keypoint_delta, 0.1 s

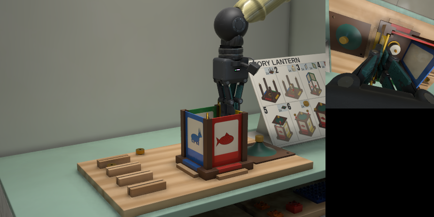R 173 267 1095, 0 100 0, -88 0 -47, 2. Camera 430, -1 22 97, 100 3 0

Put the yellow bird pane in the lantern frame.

R500504499496500499504500503
